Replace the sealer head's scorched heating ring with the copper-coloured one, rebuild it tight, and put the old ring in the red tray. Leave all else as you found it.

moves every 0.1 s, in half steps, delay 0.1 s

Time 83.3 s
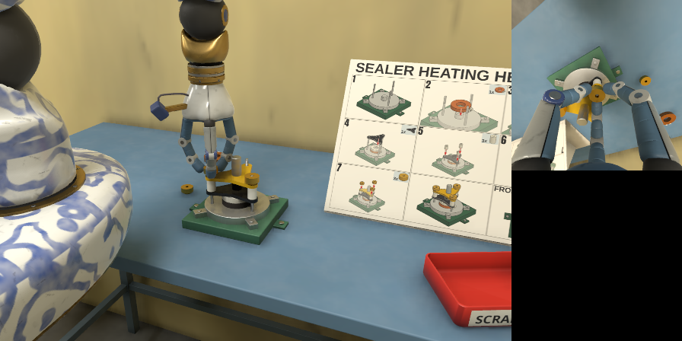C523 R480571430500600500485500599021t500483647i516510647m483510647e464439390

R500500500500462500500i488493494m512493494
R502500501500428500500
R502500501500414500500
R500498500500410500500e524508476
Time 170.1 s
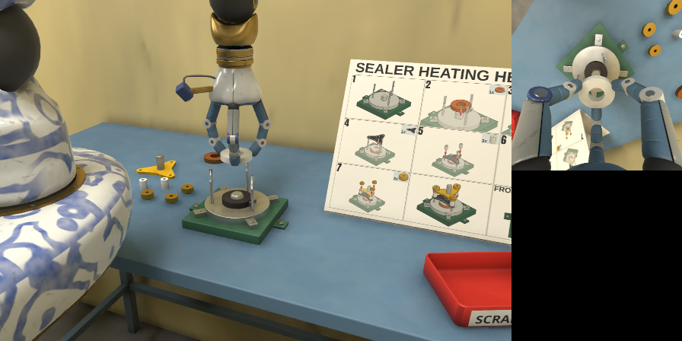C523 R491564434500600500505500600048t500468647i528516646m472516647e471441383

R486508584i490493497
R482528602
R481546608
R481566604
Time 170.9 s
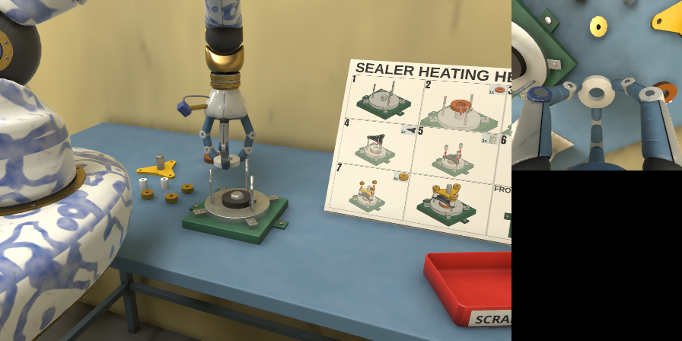C523 R484586471500600498504502600048t500468647i528516646m472516647e481465415

R499546513
R499536502
R501526498t500507498i492495498m509495497
R500512500t500502499i497498499m503498499
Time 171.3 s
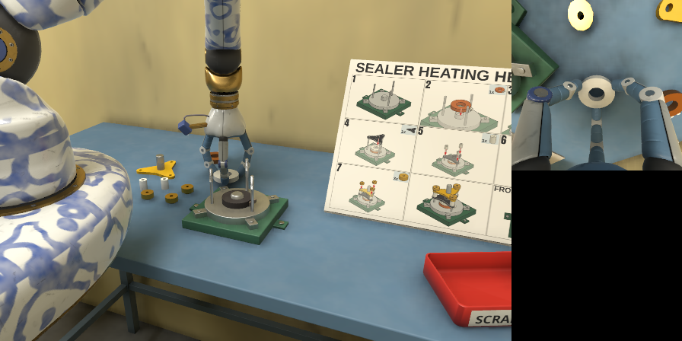C523 R483594473500600499504501600048t500468647i528516647m472516647e482470419

R500504500t500499500i501500500m499500500
Rt500499500i501501500m499501500
Rt500499500i502501500m498502500
Rt500498500i502502500m497502500
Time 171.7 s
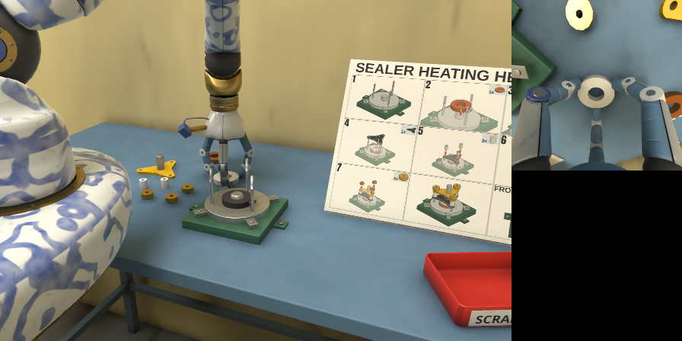C523 R483594473500600500504500600051t500465647i529516646m472516646e482470420

Rt500496499i504503500m496503500
Rt500496500i505503501m495503501
Rt500498500i505504501m495503501
Ri505503501m495503501
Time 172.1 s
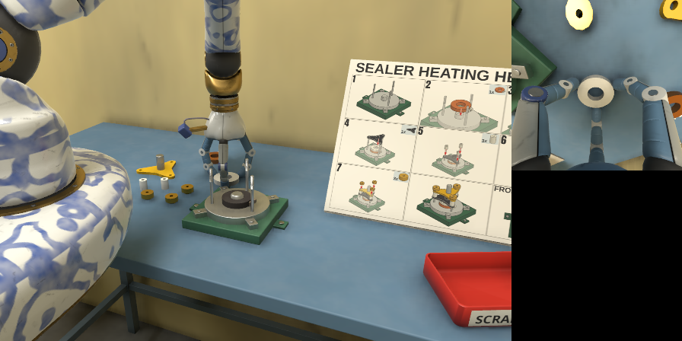C523 R483594473500600500504500600059t500461647i532518646m468518646e482470420

Rt500501500
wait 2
R501482498i503502501
R501460494
R503436479i499500500m500500501
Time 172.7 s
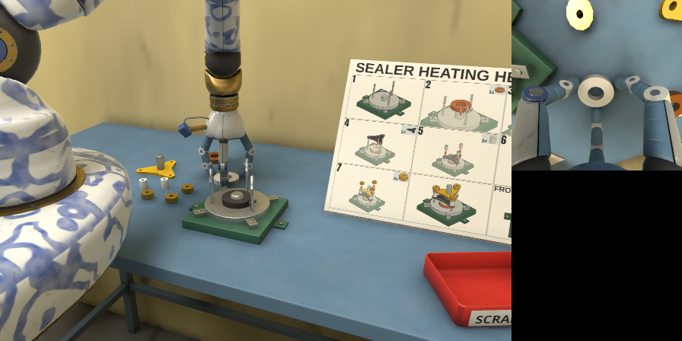C523 R484592472500600500504500600063t500462647i535520647m465520647e481467418

R507422461i498499500m501499500
R511418437m502499499
R516422417m502499499
R518432403e483438407
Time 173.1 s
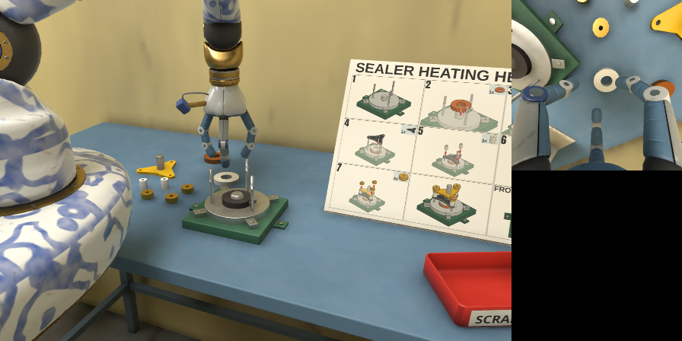C523 R485576463501600500504500600061t500462647i534520647m467519647e477453404

R520446395
R520468395
R517484400
R513494423
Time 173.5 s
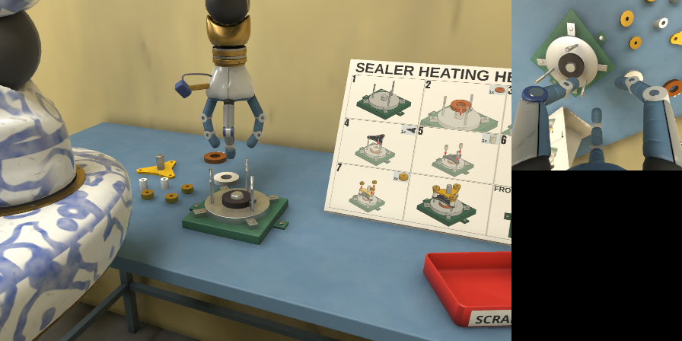C523 R490566441501600500504500600061t500462647i534520647m467519646e472443386

R509498447
R505500474
hold
hold
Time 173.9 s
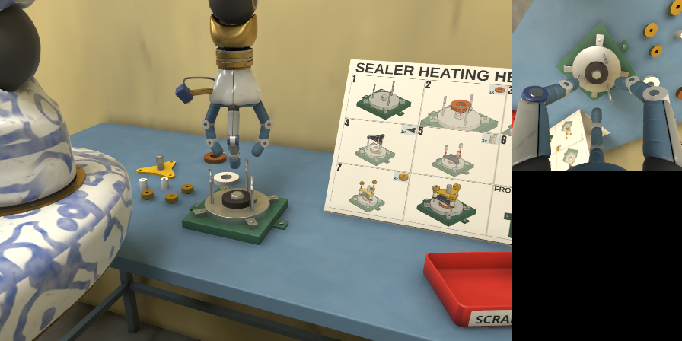C523 R491566431500600500504500600060t500462647i534520647m467519646e471441382

hold
hold
R498516499
R496534498502502501500
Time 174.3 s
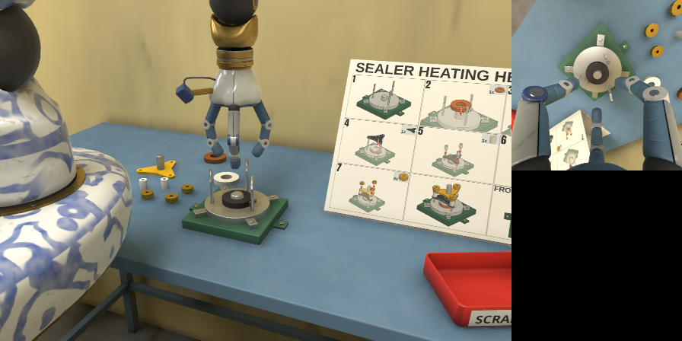C523 R491566431500600500504500600060t500462647i534520647m467519646e472442383

R497552501
R498562499
R500564500
R500558500e530534531
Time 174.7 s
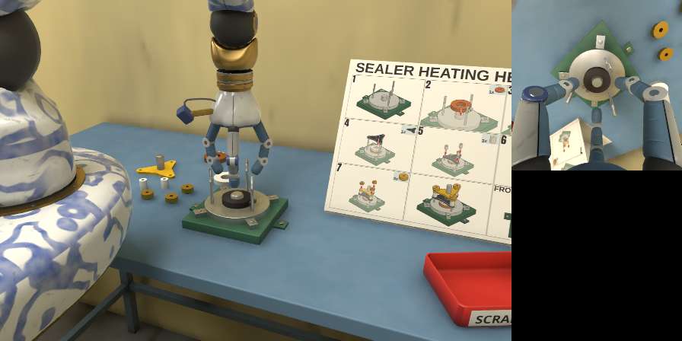C523 R491578431500600500505500600060t500462647i534520647m467519646e478448389

R500542500
R498526499
R498512499
hold
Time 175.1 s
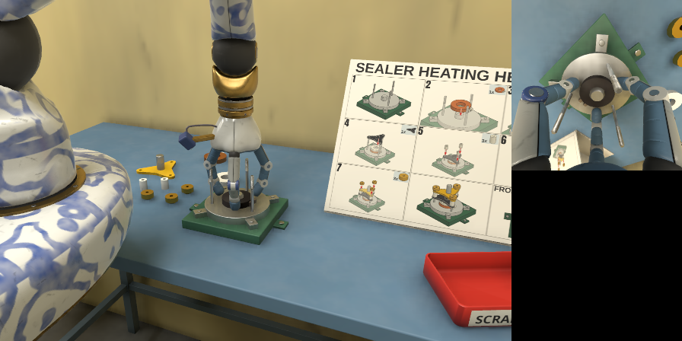C523 R491586431500600500505500600060t500462647i534520647m467519646e482452393

Ri499500500
Rt500503500i497498500m502499500
Rt500505500i495497500m504498500
Rt500505500
Rt500505500i495497500m504498500
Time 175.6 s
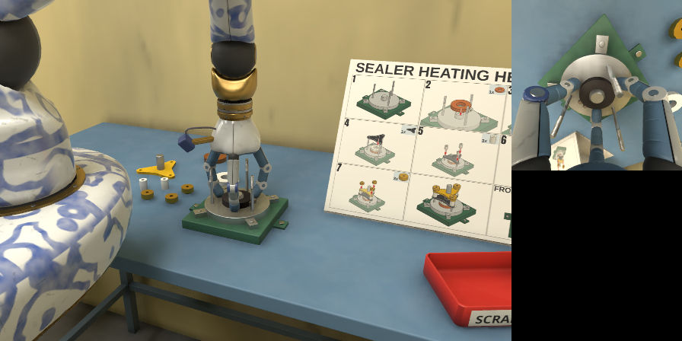C523 R491586431500600500505500600055t500466647i531518647m469518647e482452393

Rt500505500i495497500m499500500
Rt500502500i499499500
Rt500503499i495497498m505497499
Rt500506498i491494497m511494497
Rt500509497i487492495m513493496
R500490500i488493496
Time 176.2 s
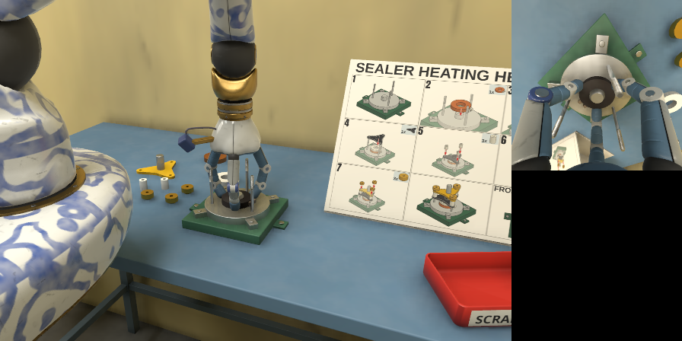C523 R491586431500600500505500600049t500469646i528516647m471517646e481452393

R500476500m510494497
R500456500i489493496
R502442501
R502434501
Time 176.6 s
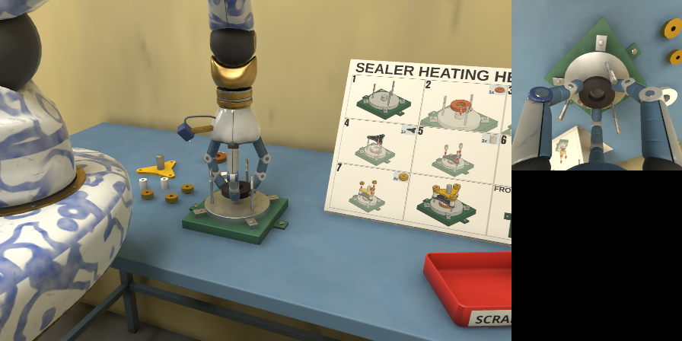C523 R491578431500600500505500600049t500469646i528516646m471517646e478447388

R500434500
R500446500
R500460500
R500478500499500502500
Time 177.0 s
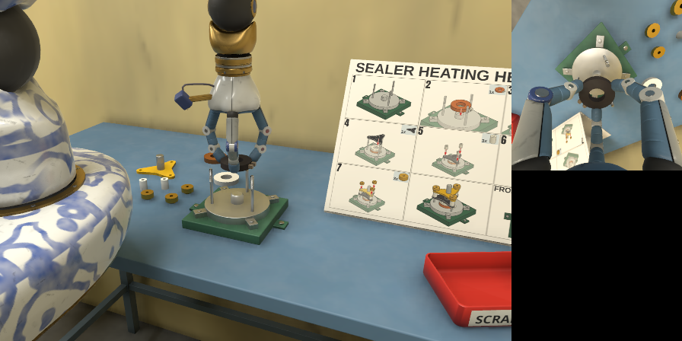C523 R491566431500600500505500600049t500469646i528516646m471517646e471441382

hold
hold
hold
R510500518i490492496
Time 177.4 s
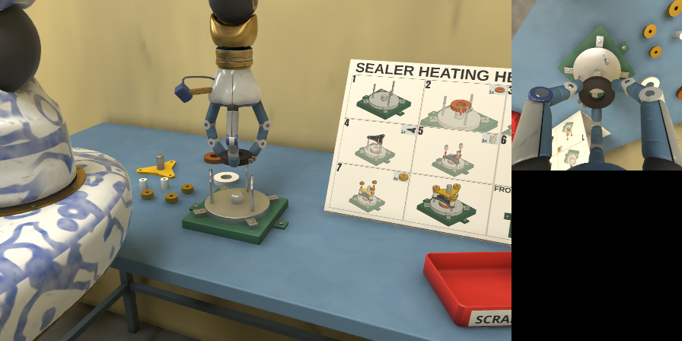C523 R491565431500600500505500600049t500469646i528516646m471517646e471441382

R519500540
R531504567
R540508586e545544545
R545520600e551558556
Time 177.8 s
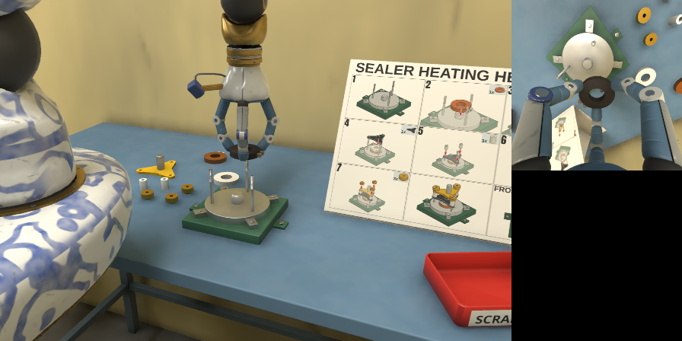C523 R496566441499600500505500600049t500469646i528516646m471517646e475445386

R546534600e549568566
R543552594e544574573
R536568580502498496500e536578569
R525578556e527570556
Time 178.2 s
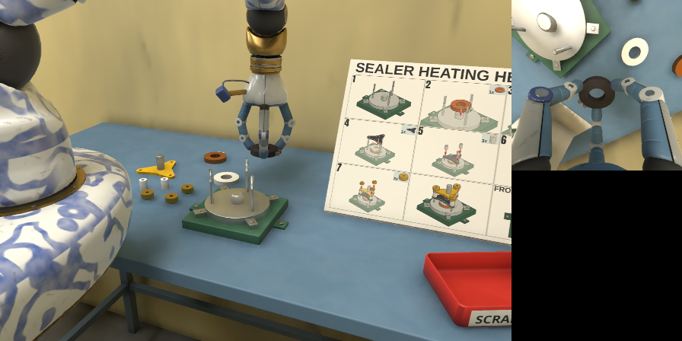C523 R505577464499600499504501600049t500469646i528516646m471517646e488464403

R514578533e520560542
R505564513e514544526
R501548503
R500534500
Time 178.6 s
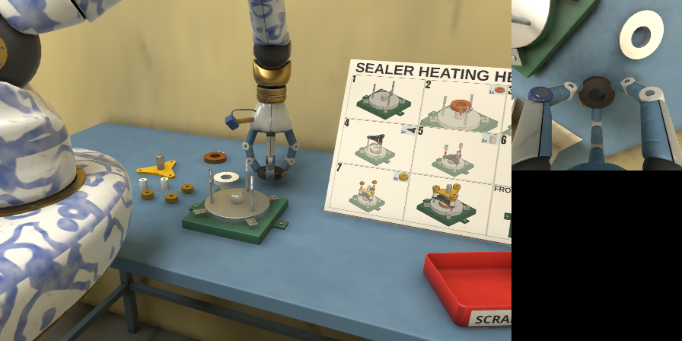C523 R507591468500600499504501600049t500469646i528516646m471517646e491474410

R501524498t500507498i492494498m507495498
R501512498t500502499i497498499m502498499
R500502500t500499500i501500500m499500500
R500502500t500499500i501501500m499501500
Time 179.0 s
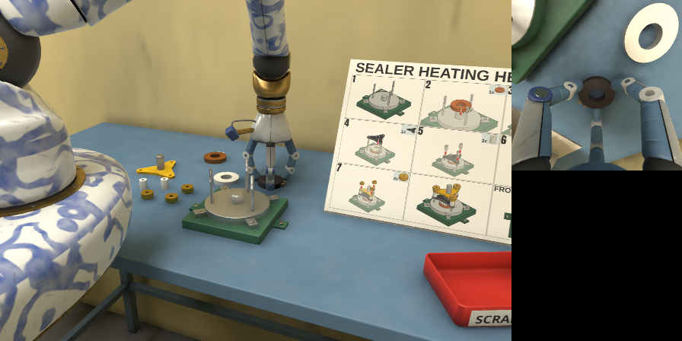C523 R507594468500600500504500600051t500467647i529516646m470517646e492476411

Rt500499500i502501500m499501500
Rt500498500i503502500m498502500
Rt500496500i504502500m496503500
Rt500496500i504503500
Rt500496500i504502501m496503501
Ri504502501
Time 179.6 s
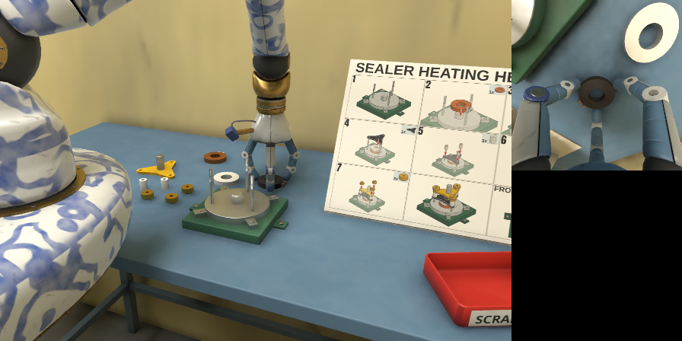C523 R507594468500600500504500600059t500462647i532518646m467519646e492476411

Rt500499500m497502501
Rt500501500
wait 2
R500482500
R499460502
R496440505500496500500t500499500i499500500m501499500
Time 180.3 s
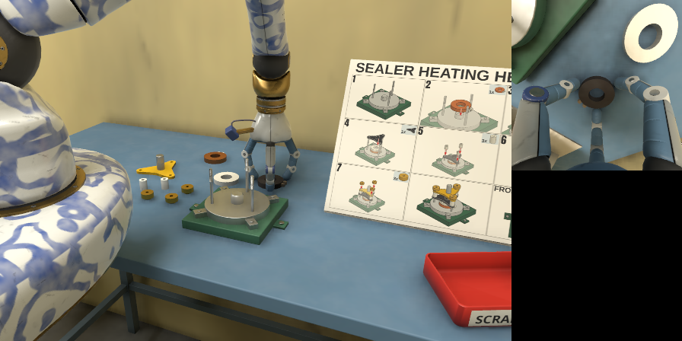C523 R508592468500600500504500600062t500463647i534519647m465521647e491473410

R489434510500490500500m503498500
R474456528497478501500
R459484547497462501500
R441506567499444502500
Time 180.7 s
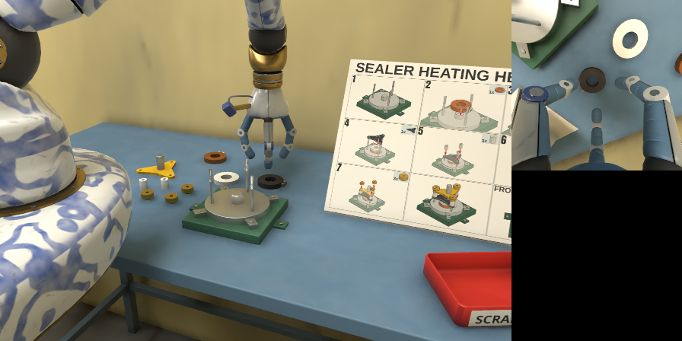C523 R503581472500600500492500600061t500462647i534519647m467519647e488469411

R428516581500430500500
R420520589500424500500e486548560
R420520589500426500500e483552561
R426518580502432501500
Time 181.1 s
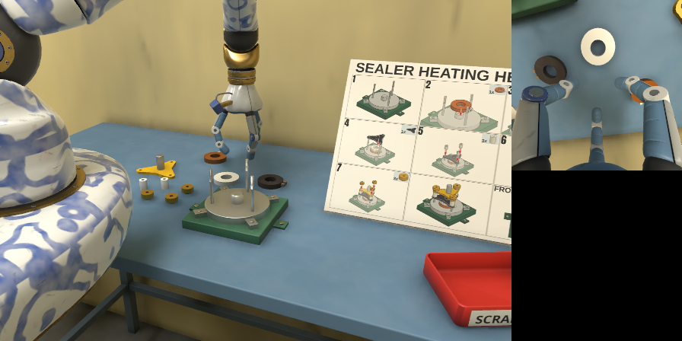C523 R488584489500600499444501583060t500462647i533519647m467519647e484479423

R434518573502440501500
R452514553502456501500
R469508534503470499500
R486502516503486499500
